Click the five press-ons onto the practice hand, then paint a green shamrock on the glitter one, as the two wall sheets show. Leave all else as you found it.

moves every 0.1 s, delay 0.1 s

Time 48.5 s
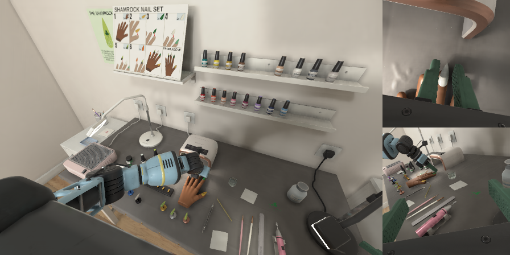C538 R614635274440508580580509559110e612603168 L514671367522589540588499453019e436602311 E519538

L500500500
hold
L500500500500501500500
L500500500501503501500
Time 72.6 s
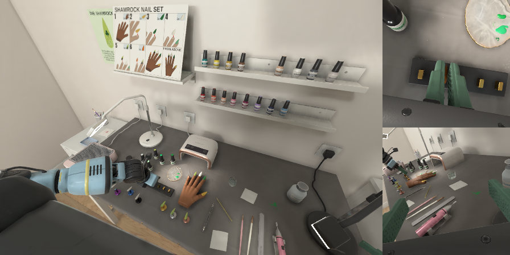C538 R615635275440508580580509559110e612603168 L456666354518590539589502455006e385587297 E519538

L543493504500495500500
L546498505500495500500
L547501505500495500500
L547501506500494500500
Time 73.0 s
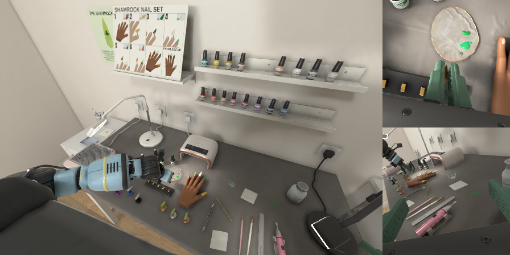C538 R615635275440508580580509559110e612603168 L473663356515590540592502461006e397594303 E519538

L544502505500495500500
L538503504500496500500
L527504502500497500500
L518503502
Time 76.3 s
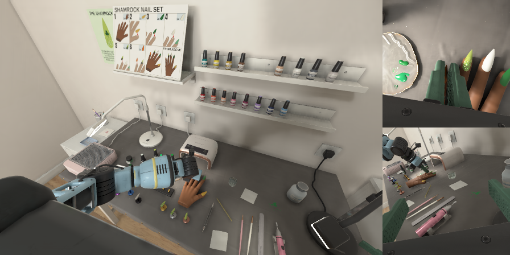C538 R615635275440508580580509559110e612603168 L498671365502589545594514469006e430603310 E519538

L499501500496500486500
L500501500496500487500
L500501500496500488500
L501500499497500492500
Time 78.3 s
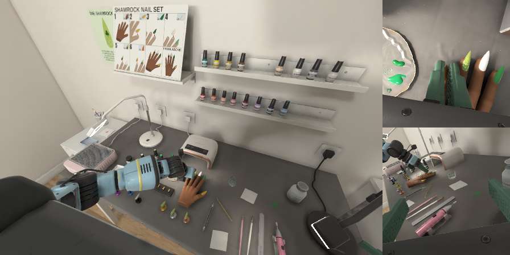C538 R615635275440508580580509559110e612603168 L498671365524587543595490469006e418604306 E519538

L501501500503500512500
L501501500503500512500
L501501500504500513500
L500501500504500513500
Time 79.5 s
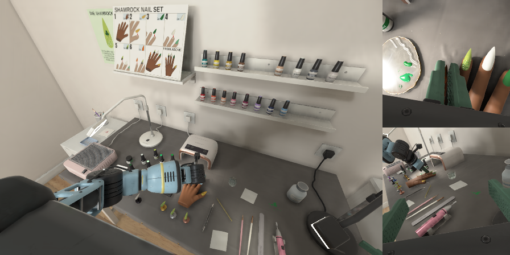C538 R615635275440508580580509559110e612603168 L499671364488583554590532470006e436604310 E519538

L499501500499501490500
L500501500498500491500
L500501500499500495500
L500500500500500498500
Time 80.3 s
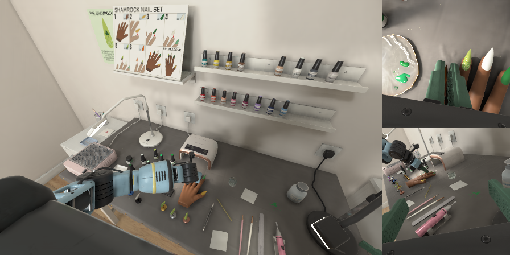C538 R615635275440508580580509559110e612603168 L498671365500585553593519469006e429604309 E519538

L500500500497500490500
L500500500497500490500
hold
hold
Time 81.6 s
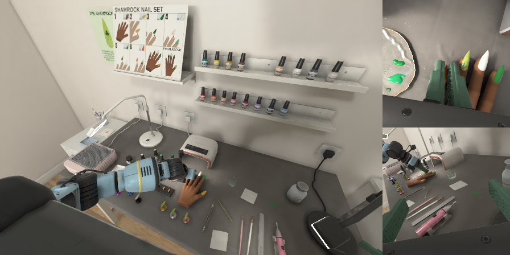C538 R615635275440508580580509559110e612603168 L498671365525585546594489469006e418604306 E519538

hold
L500499500
L500497500499500501500
L500497500499500503500
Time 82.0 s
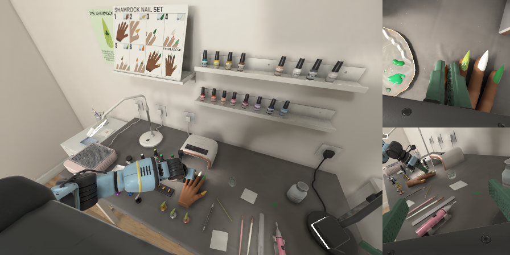C538 R615635275440508580580509559110e612603168 L498671365526585546594488469006e417604306 E519538

L501497500499501506500
L501497501498501508500
L500497501497500509500
L500498500498500508500
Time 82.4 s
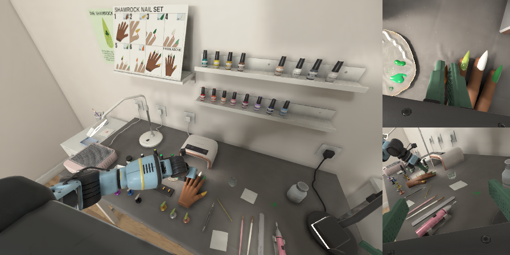C538 R615635275440508580580509559110e612603168 L498669365519588543595495468006e420602308 E519538

L500498500499500505500
L500500500499500503500
L500500500
hold
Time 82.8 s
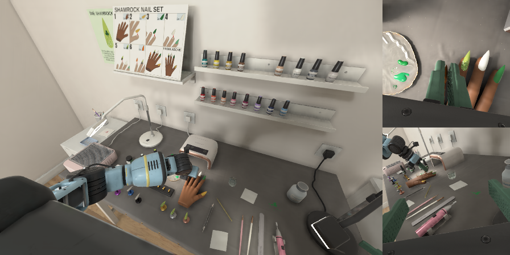C538 R615635275440508580580509559110e612603168 L498669365512590541595502468006e424601310 E519538

hold
L499503500500498500500
L499505500500497500500
L500505499
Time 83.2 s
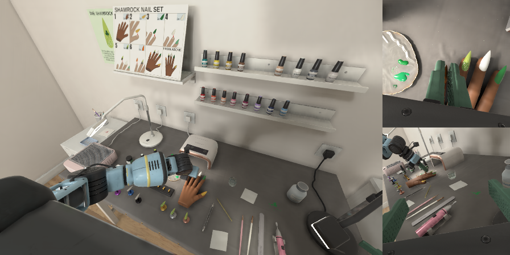C538 R615635275440508580580509559110e612603168 L498669365511590541595502470006e424602310 E519538

L500503500
L500502500
L500502500
hold
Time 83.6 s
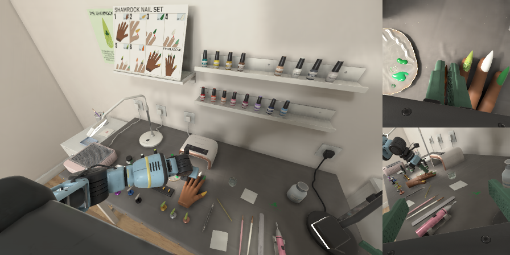C538 R615635275440508580580509559110e612603168 L498671365510590542596502471006e425602309 E519538

hold
hold
L500501500500500500504
hold
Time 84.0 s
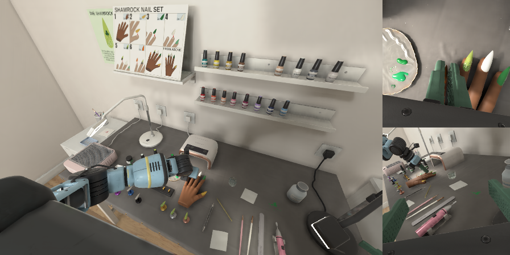C538 R615635275440508580580509559110e612603168 L498671365510590542596502471007e425602309 E519538

hold
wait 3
L500498499500499499507
L500495499
L499494498500498499500
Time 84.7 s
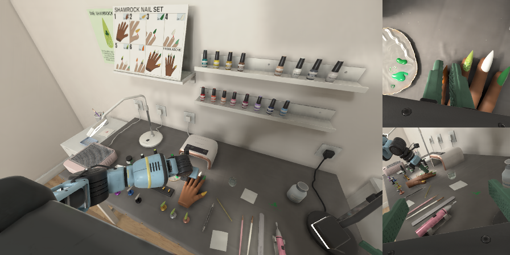C538 R615635275440508580580509559110e612603168 L498671364511590542596502471017e424602309 E519538

L499493498500498498500
hold
hold
hold
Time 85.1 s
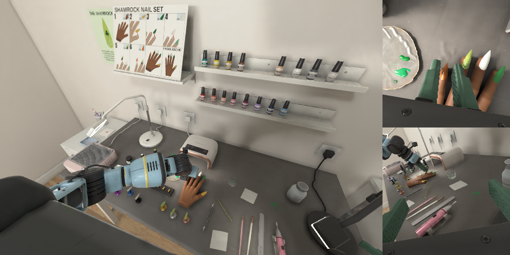C538 R615635275440508580580509559110e612603168 L497668364512590542596500473017e423602309 E519538

hold
L500500500500500500483
hold
hold
hold
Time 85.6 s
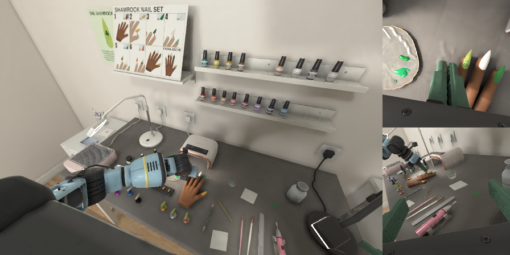C538 R615635275440508580580509559110e612603168 L498668364512590542596500473000e423602309 E519538

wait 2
L500502500
L500504500
L500504499
L500503500
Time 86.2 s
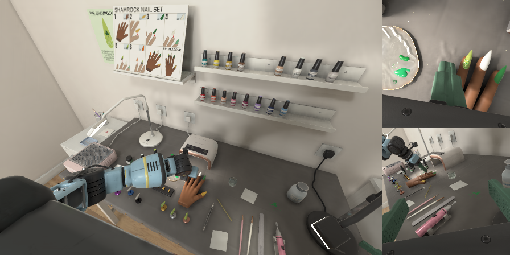C538 R615635275440508580580509559110e612603168 L497669364512590542596500473000e423602309 E519538

hold
hold
hold
L502492496500500500522
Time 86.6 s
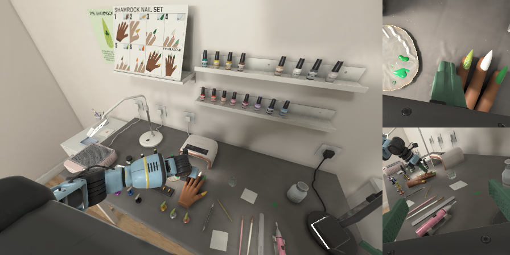C538 R615635275440508580580509559110e612603168 L497670364512590542596500473000e423602309 E519538

L504483490500501500500e495500499
L511478479501503499500
L516482467501505499500
L521489459502506500500
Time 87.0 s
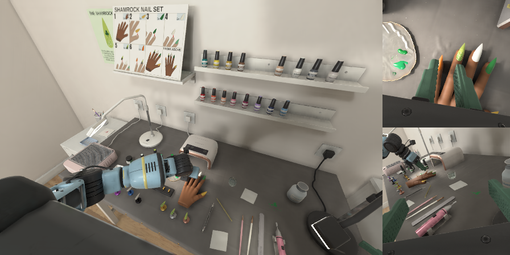C538 R615635275440508580580509559110e612603168 L500664359513590542596500471022e421603308 E519538

L523497454502507500500
L525501451502507499500
L524502452502507499500
L523506455502507499500
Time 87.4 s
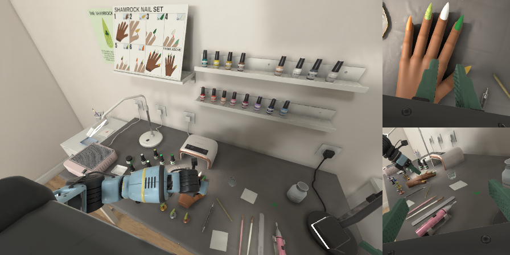C538 R615635275440508580580509559110e612603168 L509661340518588543593500462022e423606305 E519538

L520511460502506499500
L515512471501504500500
L509510482501502500500
L504506492
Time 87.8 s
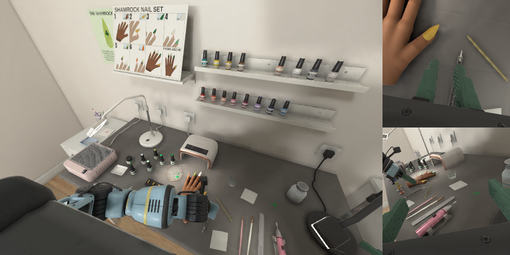C538 R615635275440508580580509559110e612603168 L518664323523587544589500454022e428612301 E519538

L501502497500501500500
hold
hold
L504506501503500498495
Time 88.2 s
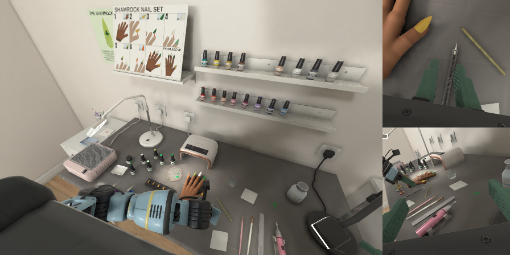C538 R615635275440508580580509559110e612603168 L519666321523587544588500453022e429613300 E519538

L508511502507500496500
L509513502508500495500
L508511503508500496500
L505510502505500498500
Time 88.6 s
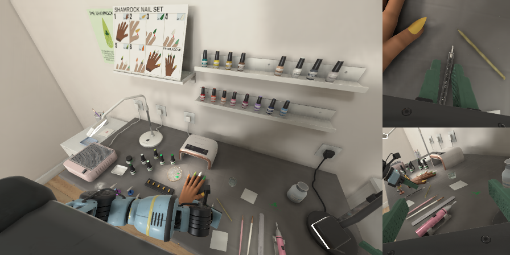C538 R615635275440508580580509559110e612603168 L522669321527582551588500453017e430615298 E519538

L503508501
L502506501
L501505501
hold
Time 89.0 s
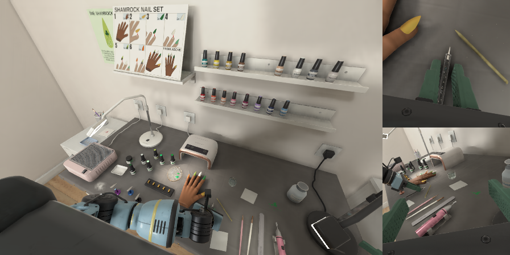C538 R615635275440508580580509559110e612603168 L523673322528579554588500453017e431616296 E519538

hold
hold
L500502500500500500483
L500501500
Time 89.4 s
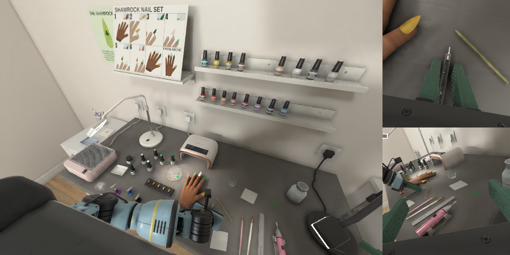C538 R615635275440508580580509559110e612603168 L523673322529579555588500453011e431616296 E519538

hold
hold
hold
L499491501
L497480502499500500500
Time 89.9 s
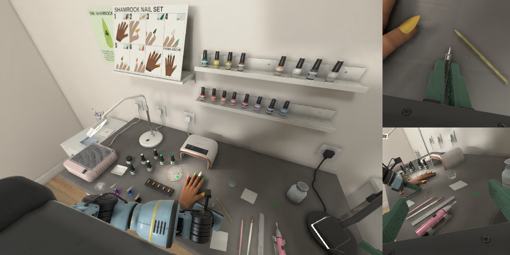C538 R615635275440508580580509559110e612603168 L523673322529579555588500453007e431616296 E519538

L491471507497500501500
L483470512494499503500
L476474519491499505500
L469482523488498506500
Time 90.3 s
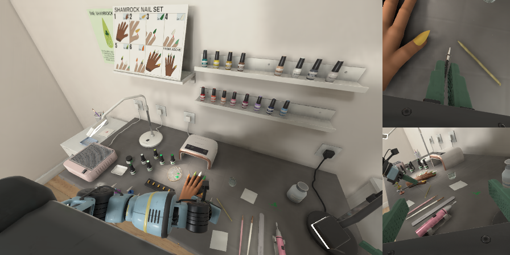C538 R615635275440508580580509559110e612603168 L519663325527582551589500454007e427612300 E519538

L464490527487498506500
L461496528486498507500
L460499529485497507500
L460499529485497507500
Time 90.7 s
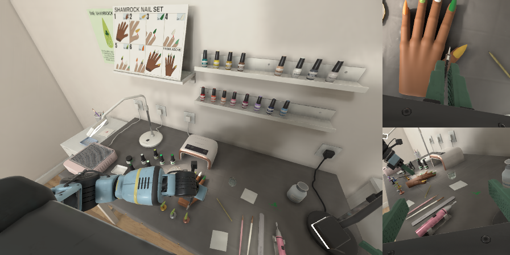C538 R615635275440508580580509559110e612603168 L504658336518592536590500456007e418603307 E519538

L461503529485498507500
L462508527486498506500
L467513524489498505500
L472517521493499504500
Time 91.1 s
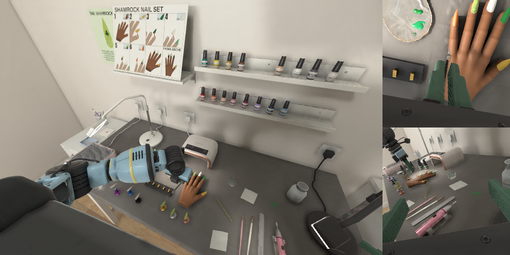C538 R615635275440508580580509559110e612603168 L488659348507599515591499460007e413596310 E519538

L481515515496499503500
L488511509497499502500
L495505504
L498502501
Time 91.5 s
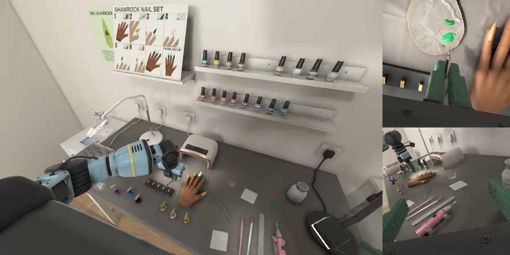C538 R615635275440508580580509559110e612603168 L479665355503600506592500461007e413595311 E519538

hold
hold
hold
L502503504
L504506507
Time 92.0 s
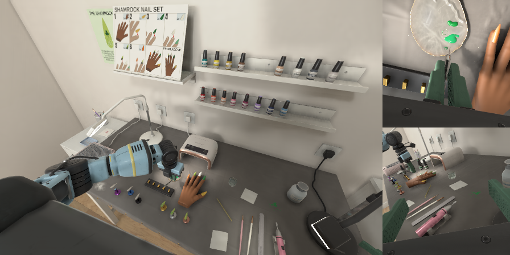C538 R615635275440508580580509559110e612603168 L478666355503600506592500461007e413595311 E519538

L504506505
L502505502
L500504501
L500503500
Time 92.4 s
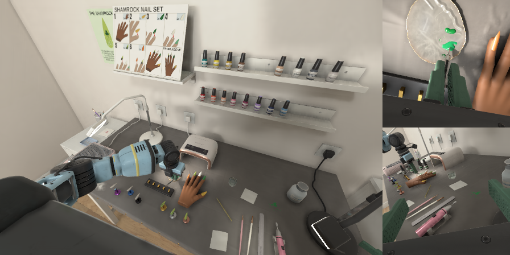C538 R615635275440508580580509559110e612603168 L479668357503600506592500461007e416596312 E519538

hold
hold
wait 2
L500501499
hold
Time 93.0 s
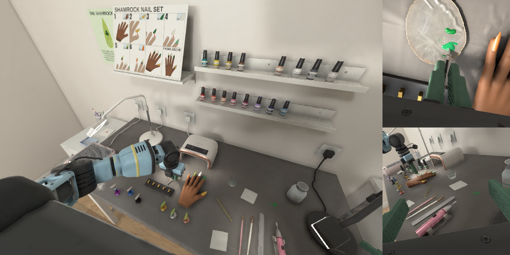C538 R615635275440508580580509559110e612603168 L479669357503600506592500461007e416596311 E519538

hold
hold
hold
L501494500
L505487501
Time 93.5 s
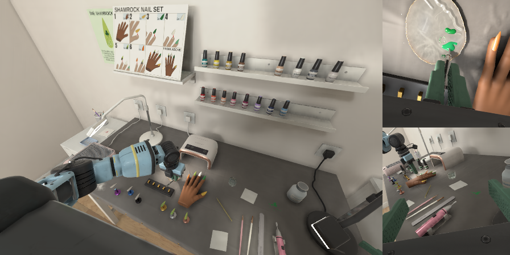C538 R615635275440508580580509559110e612603168 L479669357503600506592500461007e416596311 E519538

L517482505
L529483506
L539489508
L542497509
